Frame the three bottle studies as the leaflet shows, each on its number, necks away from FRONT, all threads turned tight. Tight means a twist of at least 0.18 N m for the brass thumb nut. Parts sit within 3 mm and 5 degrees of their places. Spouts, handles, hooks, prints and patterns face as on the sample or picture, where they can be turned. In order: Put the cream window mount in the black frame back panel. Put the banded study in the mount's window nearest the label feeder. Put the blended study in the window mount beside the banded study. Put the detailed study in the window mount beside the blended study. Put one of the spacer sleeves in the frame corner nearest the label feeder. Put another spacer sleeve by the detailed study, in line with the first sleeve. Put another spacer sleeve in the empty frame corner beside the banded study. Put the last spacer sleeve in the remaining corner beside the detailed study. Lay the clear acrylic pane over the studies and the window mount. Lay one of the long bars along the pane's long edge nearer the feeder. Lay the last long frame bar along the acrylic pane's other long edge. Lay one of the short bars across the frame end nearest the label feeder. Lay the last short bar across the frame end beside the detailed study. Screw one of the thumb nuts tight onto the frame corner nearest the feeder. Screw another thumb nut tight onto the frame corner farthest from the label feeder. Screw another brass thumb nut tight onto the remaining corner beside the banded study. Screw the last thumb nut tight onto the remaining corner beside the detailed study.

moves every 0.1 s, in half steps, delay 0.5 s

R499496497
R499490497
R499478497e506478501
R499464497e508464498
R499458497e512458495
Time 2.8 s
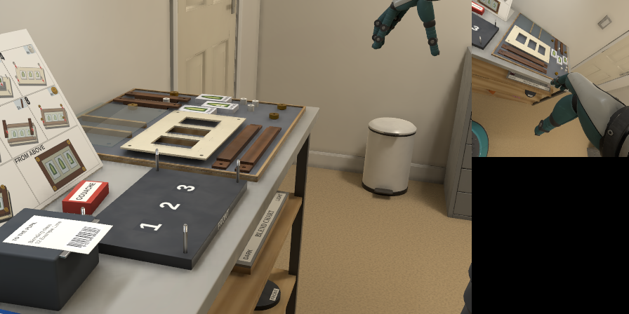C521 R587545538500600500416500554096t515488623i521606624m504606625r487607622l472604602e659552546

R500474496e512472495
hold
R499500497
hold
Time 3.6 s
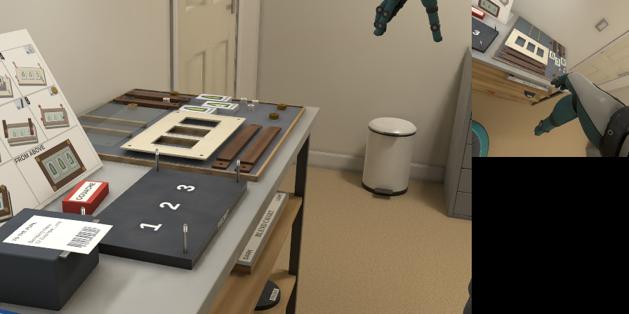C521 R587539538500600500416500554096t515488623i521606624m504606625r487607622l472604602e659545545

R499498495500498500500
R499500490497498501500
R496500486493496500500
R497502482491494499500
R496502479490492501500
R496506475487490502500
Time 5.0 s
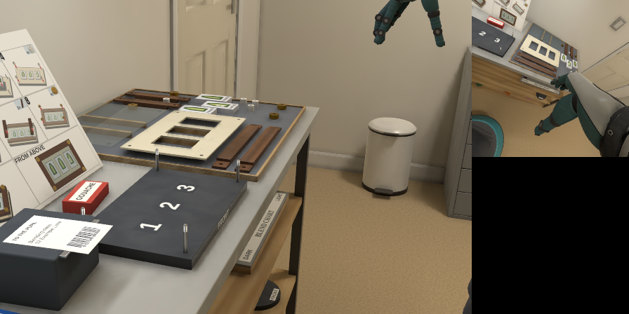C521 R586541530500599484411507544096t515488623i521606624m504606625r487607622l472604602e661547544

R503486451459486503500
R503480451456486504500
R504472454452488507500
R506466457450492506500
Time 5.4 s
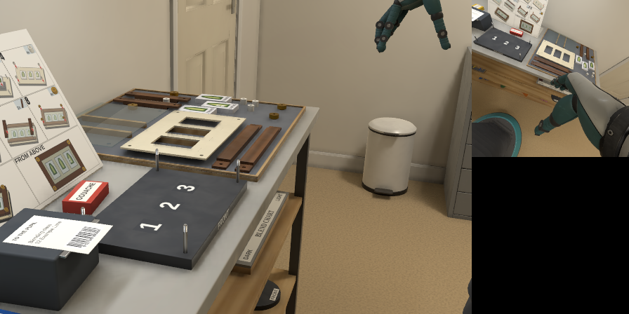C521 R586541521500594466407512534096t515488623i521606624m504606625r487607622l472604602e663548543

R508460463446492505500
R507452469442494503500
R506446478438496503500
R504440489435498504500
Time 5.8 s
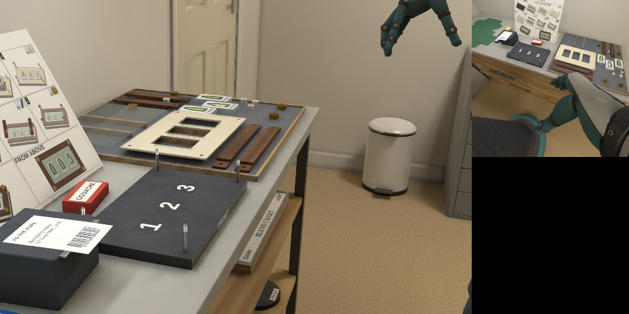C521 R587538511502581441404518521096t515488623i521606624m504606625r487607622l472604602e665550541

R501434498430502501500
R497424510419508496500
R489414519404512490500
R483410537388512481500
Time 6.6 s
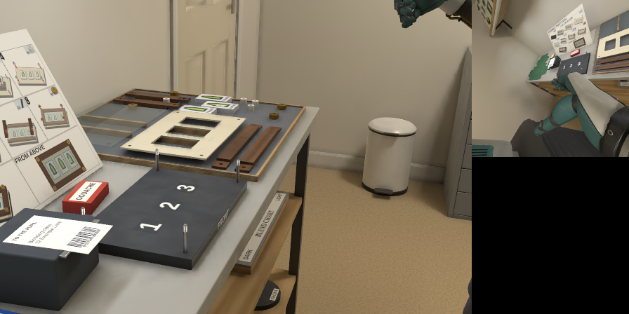C521 R588511504499497400403524500096t515488623i521606624m504606625r487607622l472604602e673555535

R492488632387496487500
R497502635402498498500
R498516633413500502500
R496534630418502501500
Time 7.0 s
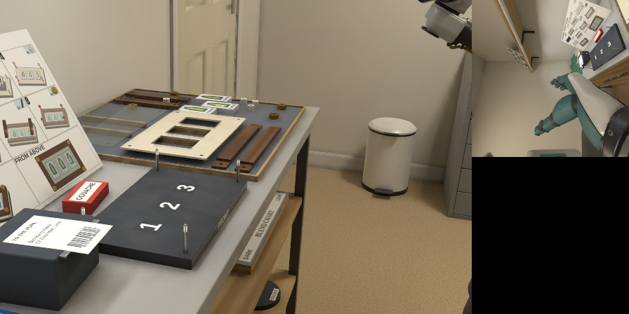C521 R584494522486423438409534477096t515488623i521606624m504606625r487607622l472604602e674563524

R488556635420506497500
R479582643425516486500
R470602649433524472500
R466610645441524458500
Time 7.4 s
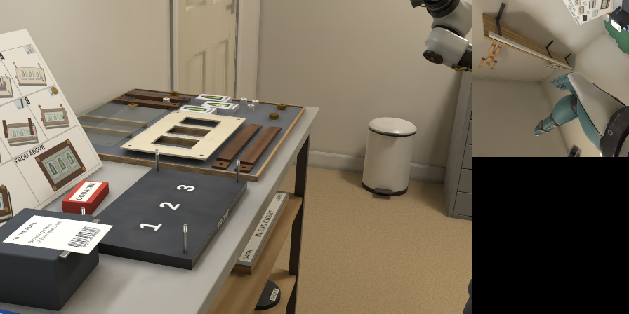C521 R583494551482402501411515457096t515488623i521606624m504606625r487607622l472604602e674566517

R469610635443518455500
R478608624440512456500
R488608616438510459500
R496604605436510462500
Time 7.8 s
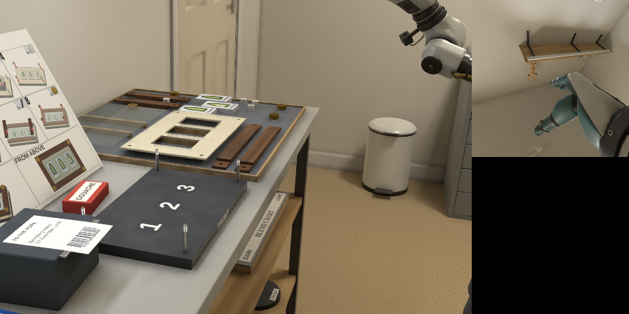C521 R580506577479413545409501459096t515488623i521606624m504606625r487607622l472604602e673567516

R504598593435510469500
R512594579433510472500
R520590565432510474500
R526584550434510475500
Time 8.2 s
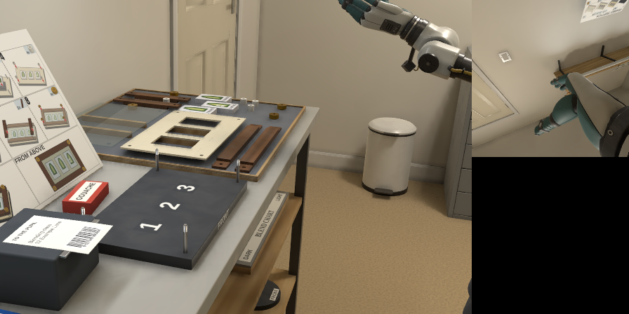C521 R575533608463452579407515466096t515488623i521606624m504606625r487607622l472604602e674563524

R533576535437510477500
R536568521439508478500
R540558512440508479500
R540548503441508482500
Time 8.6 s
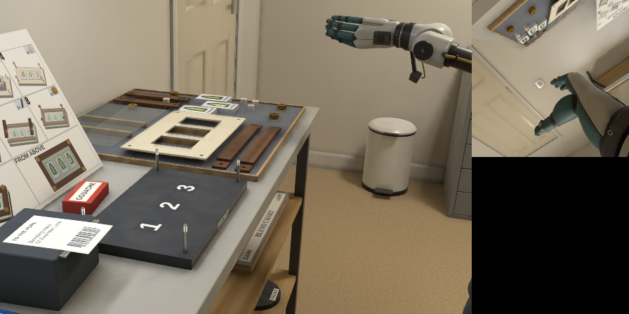C521 R576552623463492593408518465096t515488623i521606624m504606625r487607622l472604602e671558532

R541540494443508483500
R541532485445506484500
R543524479449504484500
R542516476451504485500
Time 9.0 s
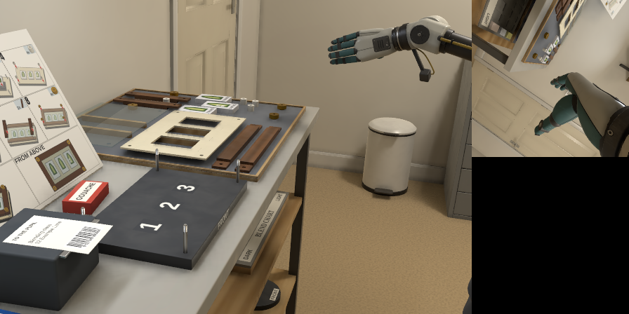C521 R583570630471537588409517463096t515488623i521606624m504606625r487607622l472604602e669552539

R541508473453504486500
R539500469454504487500
R537494468458502489500
R535490467462500489500
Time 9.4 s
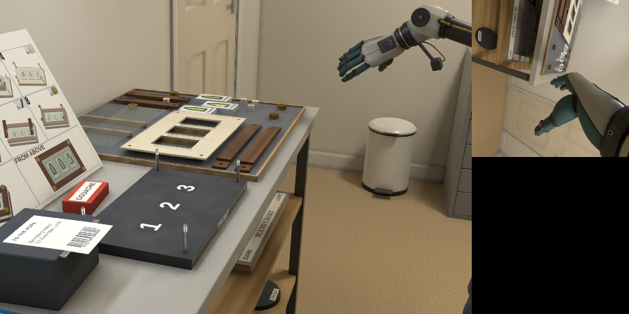C521 R592580628482573566409513461096t515488623i521606624m504606625r487607622l472604602e669546544

R534486469464500490500
R532482470467500490500
R529480471470500492500
R528480472472498493500
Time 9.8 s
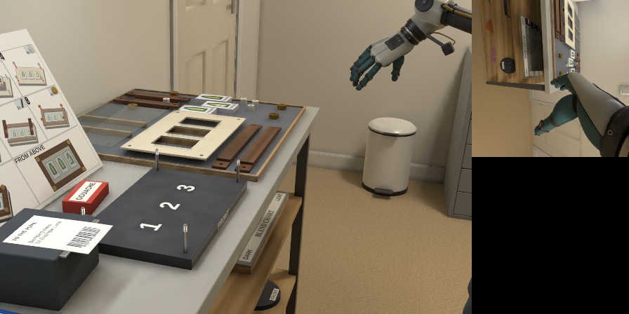C521 R600583622491591541409509460096t515488623i521606624m504606625r487607622l472604602e669541548

R527478474475498495500
R523478476478498494500
R522480478481498493500
R518480481484498495500
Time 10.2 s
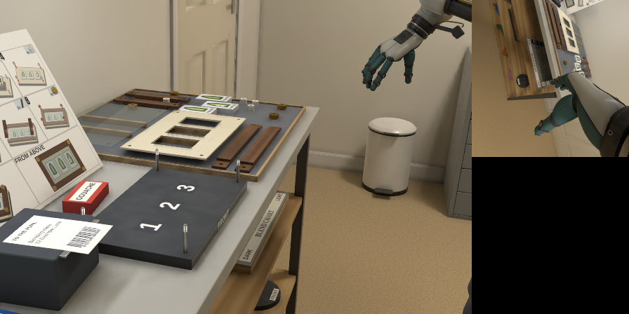C521 R606581616496598521409506458096t515488623i521606624m504606625r487607622l472604602e669537551

R515482483486498496500
R513484487489500498500
R509488489491500499500
R510490492494500499500
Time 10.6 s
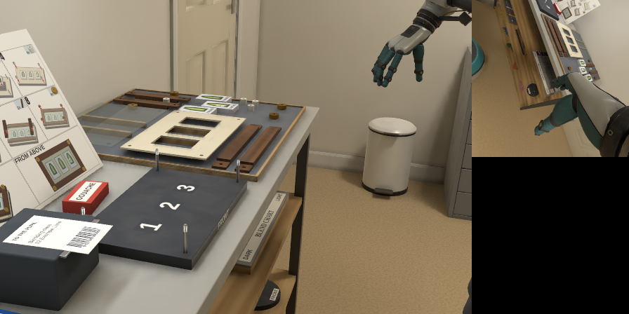C521 R611578611501600505410503456096t515488623i521606624m504606625r487607622l472604602e669534553

hold
hold
hold
hold
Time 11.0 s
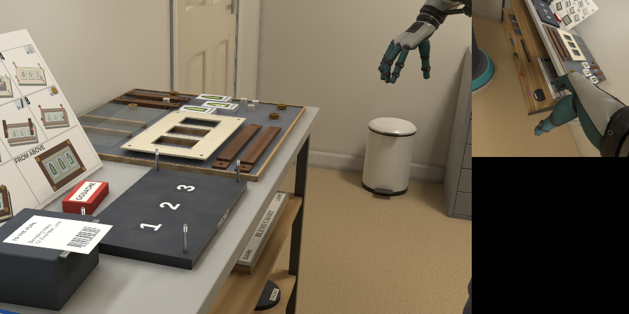C521 R614575608502600496411500455096t515488623i521606624m504606625r487607622l472604602e670532554

hold
R500494496
R500492493
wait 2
R502496497
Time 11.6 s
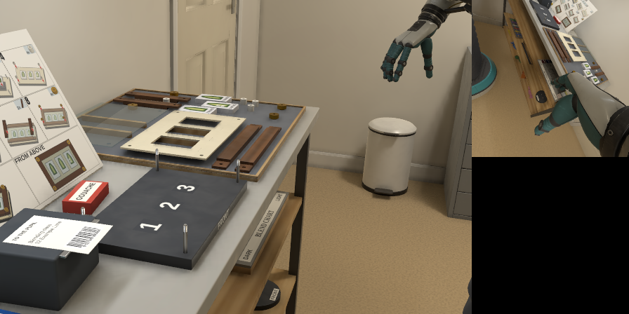C521 R615574608503600494411500455096t515488623i521606624m504606625r487607622l472604602e669532554

hold
hold
B501499504
B504497513
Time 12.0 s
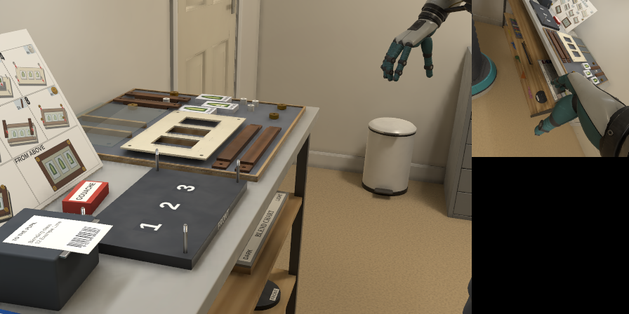C521 R615574607503600494411500455096t515488623i521606624m504606625r487607622l472604602e670532554

B507495525
B511493537
B514492548
B517490557
B520488566
B521487572
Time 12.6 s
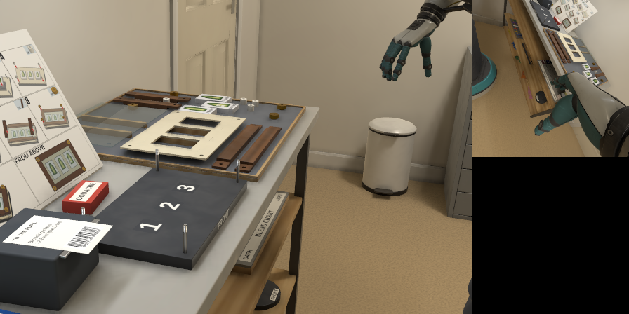C521 R609573608503600494412500452096t515488623i521606624m504606625r487607622l472604602e666532557

B523487578
B524486583
B525486584
B525485584
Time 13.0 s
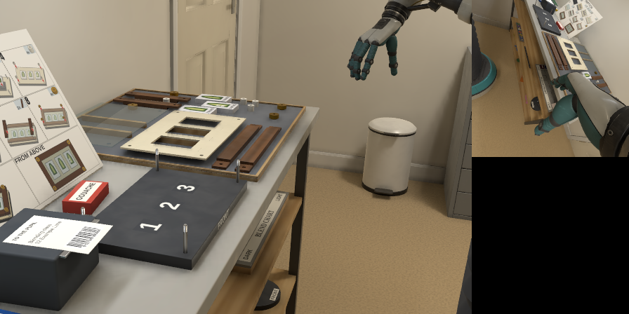C521 R585574608504600494419500441096t515488623i521606624m504606625r487607622l472604602e644532566

B525486582
B523486578
B522488574
B520488568
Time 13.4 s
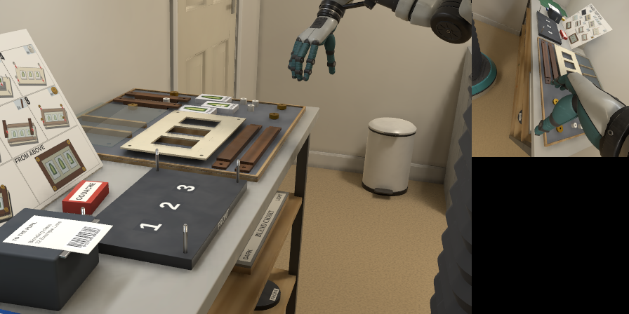C521 R544574601505600495434500425096t515488623i521606624m504606625r487607622l472604602e611532574

B517490559
B514491549
B511493539
B508495527
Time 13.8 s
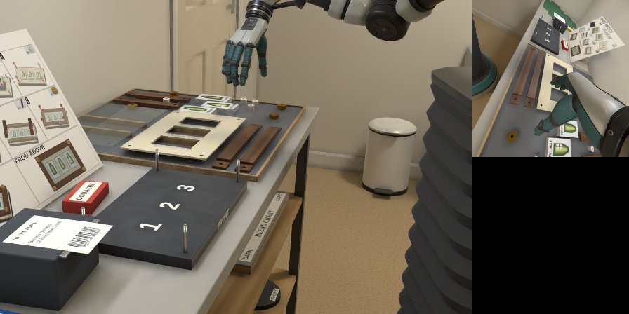C521 R504574585506600497453500412096t515488623i521606624m504606625r487607622l472604602e576532573

B505497516
hold
hold
hold
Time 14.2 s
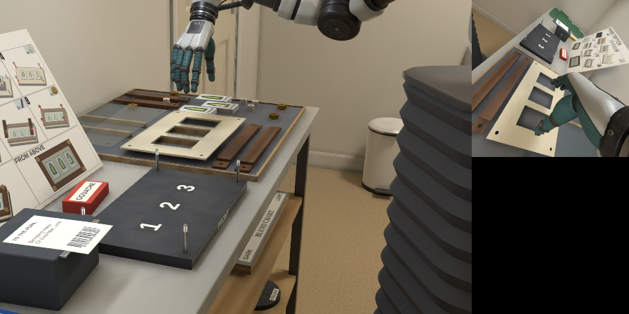C521 R477574567507600498469500405096t515488623i521606624m504606625r487607622l472604602e555532569

R505518499t500503501i500499500m500499500r500499500l500499501 B500500500
R503540499t500509502i500495501m500497500
R503552499500498500500t500505501i500497501m500498500r500499500
R502542501t500498499i500501500
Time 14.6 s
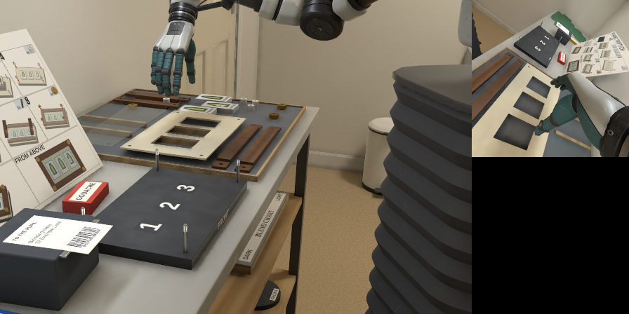C521 R473574563507600498472500404096t515488623i521606624m504606625r487607622l472604602e551532568

R504524498m500501500
Rt500496499
hold
hold
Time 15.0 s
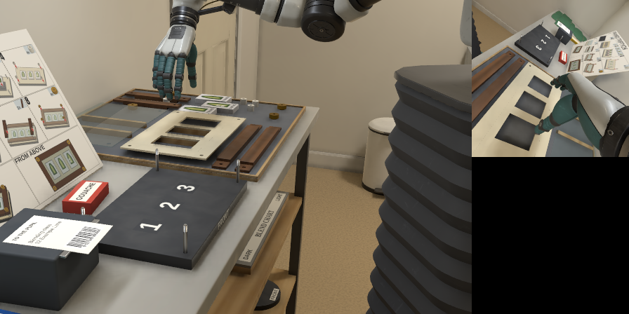C521 R474579564507600498472500404095t515494625i521602625m504604625r488606622l472603603e550534566

hold
R503496499
hold
hold
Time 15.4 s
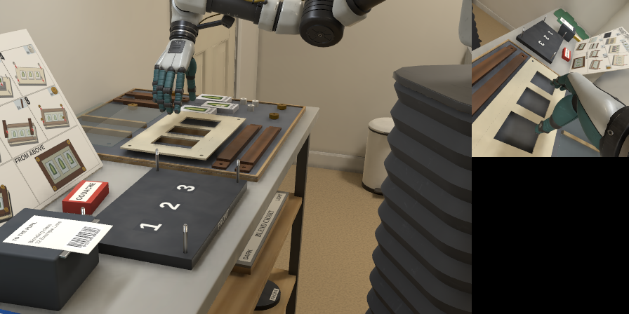C521 R474584564507600498473500404096t515489623i521604625m504605625r488605622l472603603e550535565

hold
R510508492
R515524486500502500500
R523542481
R522550483
R517550487502502501500
R507544492
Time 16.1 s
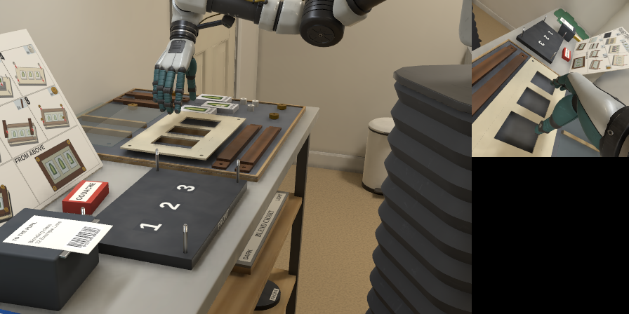C521 R474584564507600498473500404096t515489623i521604625m504605625r488605622l472603603e550535565

R502534497
R502526497
R504512498
hold
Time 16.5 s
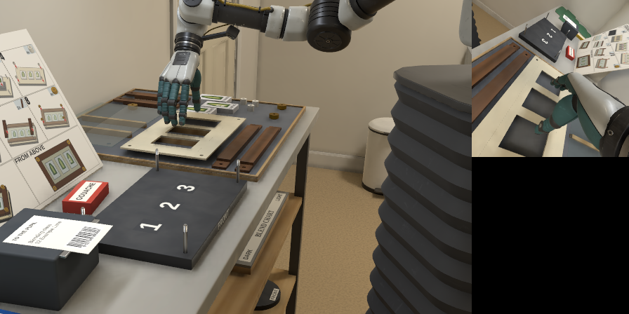C521 R478594561507600498472500404096t515489623i521604625m504605625r488605622l472603603e555540565

R503496499
hold
hold
hold
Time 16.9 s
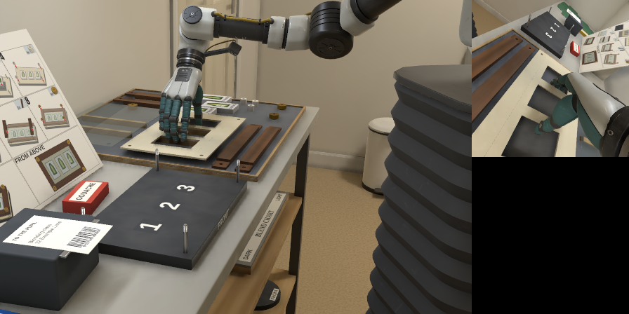C521 R478600560507600498471500404096t515489623i521604625m504605625r488605622l472603603e554542563

hold
hold
hold
R501494498
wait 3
Rt500509501i500495501m500495500r500495500l500498501
hold
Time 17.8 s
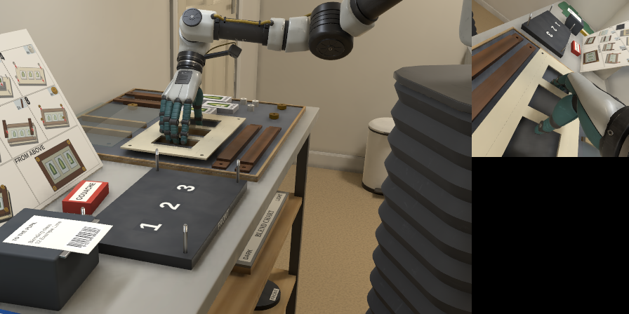C521 R478600560506600498471500404096t515489623i521605625m504605625r488605622l472603603e554542563

Rt500503501i500498500m500495500r500495500
Rt500506502i500497501m500499500r500499500l500496502
Rt500511502i500495501
Rt500515502r500499500
Rt499513502i500494502m500498501
hold
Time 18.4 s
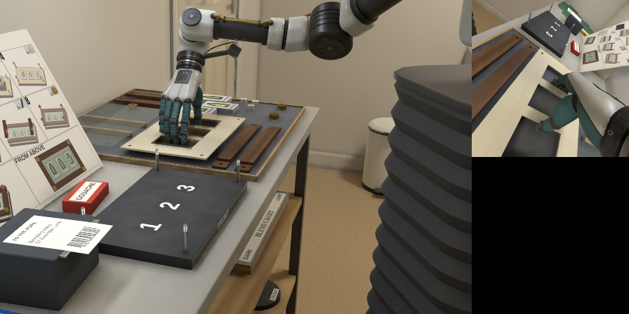C521 R478600560506600498471500404096t515492623i521603625m504602625r488602621l472601604e554542563

Ri500492502m500496500r500497501
Rt499511502
hold
R501494498
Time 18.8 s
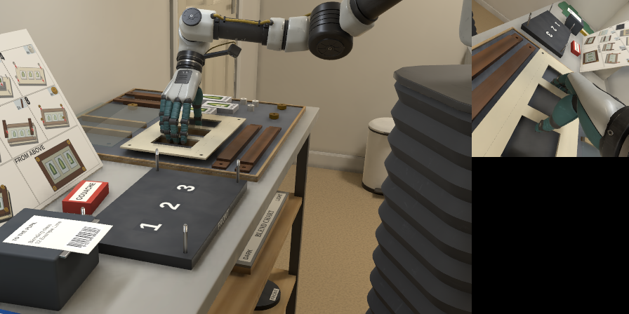C521 R478600561506600499471500404095t516494624i521603625m504603625r487603621l472598606e554542563

R501476498
R504452498t500512502i500495502m500498501r500499500
R504424498
R503412490
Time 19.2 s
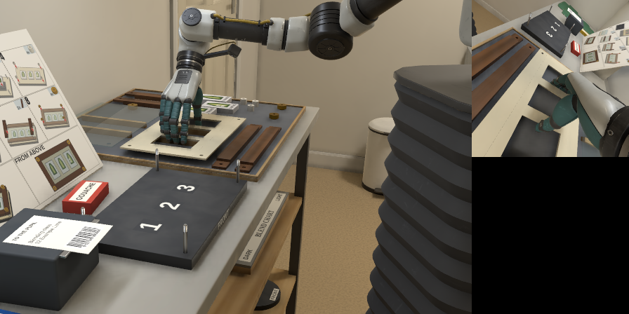C521 R478600560507600498471500404095t515492624i521602625m504602625r487602622l472598606e554542563

R502420462
R501442427
R501470396
R500488386
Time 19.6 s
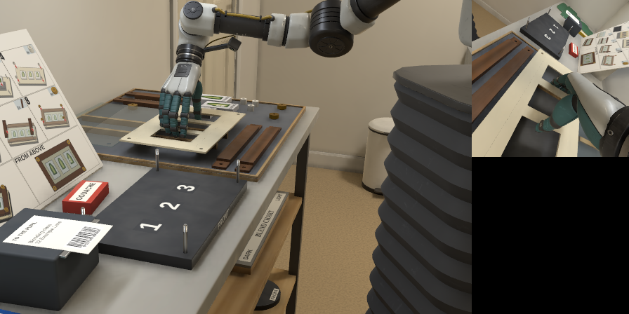C521 R478593560506600499471500404095t515493624i521603625m504602626r487603621l472598606e555539566

R499496379
R499496379
R499496379
R501496380i499493502r500497501
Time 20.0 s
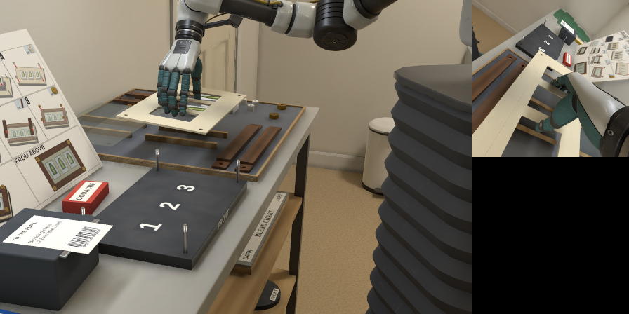C521 R477581549506600499471501404095t515493624i521603625m504602626r487603621l472598606e557539567

R501496380
R500496382
R500496382
R501496380500498500500
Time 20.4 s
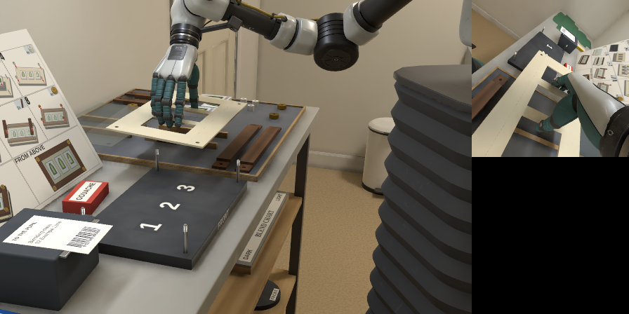C521 R477581525506600499471501404095t515493624i521603625m504602626r487603621l472598606e555550555

R501494380
R501496380
R500496386
R501496396
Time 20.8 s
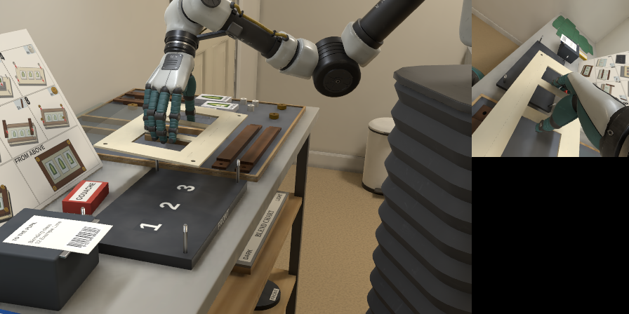C521 R477581499507600499471500404095t515493624i521603625m504602626r487602622l472598606e552558534

R501496419
R503496444
R502496473
hold
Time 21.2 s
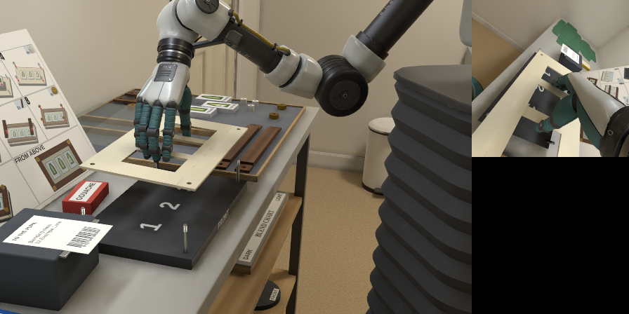C521 R476581479507600499472501404095t515493624i521602625m504602626r487602622l472598606e551560510

hold
hold
hold
hold
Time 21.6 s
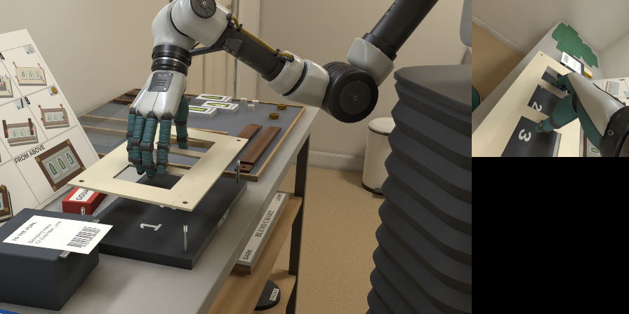C521 R476581467507600499472501404095t515493624i521603625m504602626r487602622l472598606e551559498

hold
hold
hold
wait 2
R503512499497500494500
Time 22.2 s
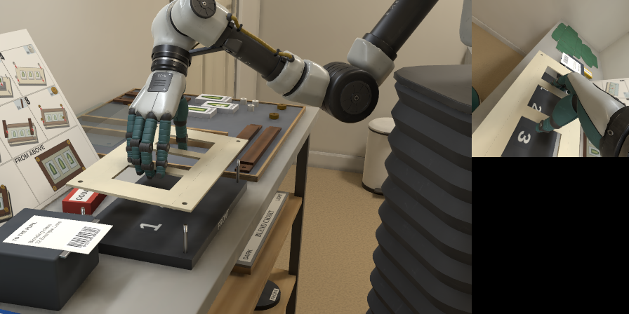C521 R476581467507600499472500404095t515493624i521603625m504602626r487602622l472598606e551559498

R503528499494500490500
R503536499
R503528499
R504514498
R504504498
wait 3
